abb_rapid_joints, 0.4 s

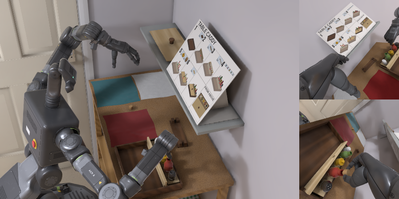R joints 116 88 -79 103 117 -80 -64, 449 -413 144, 32 -13 -94, 24 97 -5, 8, tips 18 30 124, 17 62 125, 6 45 62, -10 43 56, -22 42 51. L joints 137 26 -65 96 -88 84 -137, 451 -10 393, 20 -16 -97, -77 58 -26, 96, tips 15 12 123, 21 -106 124, 4 -106 125, -13 -107 122, -28 -104 102. Torso joints 146. Base. Camera -270 -1378 1468, 41 65 -64, 86 -52 2
T_ROB_R: MoveAbsJ [115.6,88.3,-79.4,103.5,116.6,-79.7,-64.3], vmax, fine, tool0;
T_ROB_R: g_MoveTo 8.1;
T_ROB_R: Set_thumb [17.7,30.0,124.2];
T_ROB_R: Set_index [17.4,61.5,125.3];
T_ROB_R: Set_middle [6.5,44.7,62.3];
T_ROB_R: Set_ring [-10.2,43.0,56.1];
T_ROB_R: Set_little [-21.9,41.8,50.8];
T_ROB_L: MoveAbsJ [137.1,25.5,-65.2,96.0,-87.8,84.3,-136.7], vmax, fine, tool0;
T_ROB_L: g_MoveTo 96.0;
T_ROB_L: Set_thumb [15.0,12.0,123.1];
T_ROB_L: Set_index [21.1,-105.6,124.2];
T_ROB_L: Set_middle [4.0,-106.2,125.3];
T_ROB_L: Set_ring [-12.6,-106.9,121.5];
T_ROB_L: Set_little [-28.2,-104.4,102.2];
Set_torso [145.7];
Set_base [0.0,0.0,0.0];

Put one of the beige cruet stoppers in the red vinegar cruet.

T_ROB_R: MoveAbsJ [114.8,88.9,-79.9,104.3,116.1,-78.5,-64.8], vmax, fine, tool0;
T_ROB_R: g_MoveTo 0.0;
T_ROB_R: Set_thumb [19.7,52.0,116.5];
T_ROB_R: Set_index [19.5,40.3,116.5];
T_ROB_R: Set_middle [6.5,44.7,62.2];
T_ROB_R: Set_ring [-10.4,43.2,56.0];
T_ROB_R: Set_little [-21.5,41.9,50.7];
Set_base [0.0,-0.1,0.0];
